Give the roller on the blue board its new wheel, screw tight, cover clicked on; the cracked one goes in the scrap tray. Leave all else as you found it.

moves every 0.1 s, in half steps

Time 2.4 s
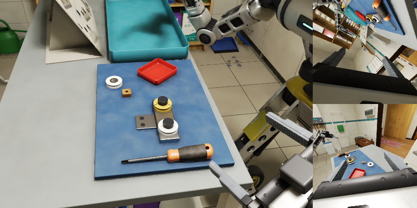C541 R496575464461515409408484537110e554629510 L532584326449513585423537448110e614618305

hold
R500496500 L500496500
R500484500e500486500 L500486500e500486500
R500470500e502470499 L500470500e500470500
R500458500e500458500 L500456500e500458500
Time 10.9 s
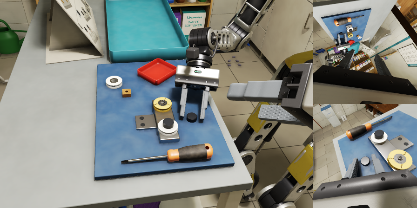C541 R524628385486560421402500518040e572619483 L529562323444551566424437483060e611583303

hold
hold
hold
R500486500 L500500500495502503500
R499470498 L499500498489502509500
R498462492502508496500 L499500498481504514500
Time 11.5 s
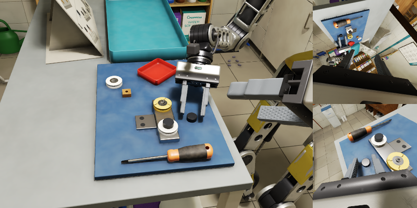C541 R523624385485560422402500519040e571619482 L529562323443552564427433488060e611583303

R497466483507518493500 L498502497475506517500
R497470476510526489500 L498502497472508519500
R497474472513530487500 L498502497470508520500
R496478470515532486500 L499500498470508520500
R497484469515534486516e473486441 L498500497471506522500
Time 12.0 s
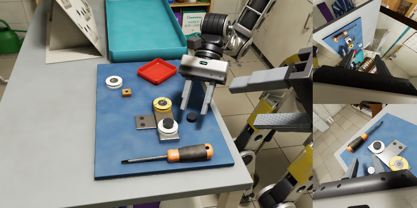C541 R522617378474570434410508544040e568619467 L528563323436555554441420512060e613583303

R498490471514534484500e465480454 L498500497471506522500
R497494472512534485500e451472462 L498500497470508520500
R498498471513534487500e438462468 L498500497470508520500
R498500473515534486500e437458466 L498500497470508520500
R498502473514534484500e451458458 L498498497470508520500
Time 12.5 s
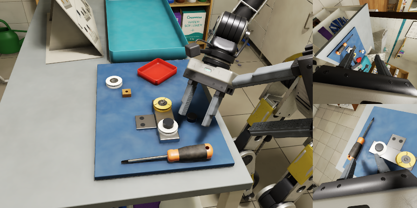C541 R522616370466582453430511571056e554610457 L528562322428555543460417538060e617584303

R499502472512534485500e467460450 L498498497471506522500
R501502471512532485500e477460446 L499500498471506522500
R502504473514532484500e477456446 L499500498470508520500
R502506473514534484500e477452446 L498498497472508519500
R501508471513534487500e480450449 L496498498474506518500
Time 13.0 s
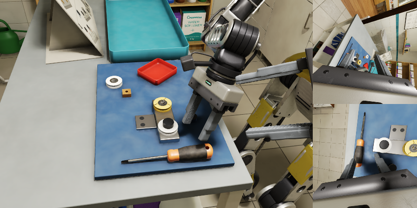C541 R522617362467591475458509590056e546599443 L527562321420549534480424562060e621587303

R501510471513532487500e485448448 L499498498481504514500
R502510473512532485500e489448448 L500498500487504510500
R502512473512532485500e498450450 L500500500494502506500
R502512476512530488500e505452450
R502510480508522490500e507462461 L500500500
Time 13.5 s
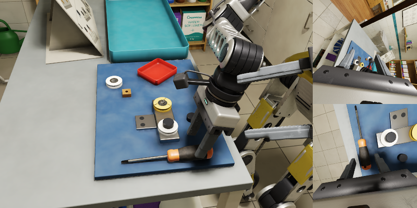C541 R522620355474596495486502599056e544585429 L527562321418547532486428568060e623588304

R502506487506514494500e505474474
R501504495502508496500
hold
R500500500
hold
R497502499
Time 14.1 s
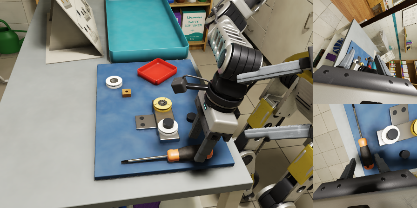C541 R522621354476597498491500600056e545581426 L527562321418547532486428568060e622588304

R493510500500498500500e493496504
R488520503500496500500e486492508
R482526504500494500500e483490510
R483528503500494500500e486492508
R489524502e491494505
